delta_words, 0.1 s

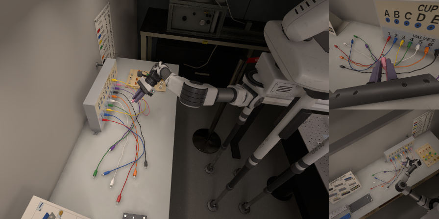R -98 777 774, -61 70 -38, -53 1 85, 15. Base. Camera 1760, 6 74 67, 100 -9 0

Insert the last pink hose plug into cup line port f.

R left 17 up 14 away 28 cw 9 close 15 B500500500
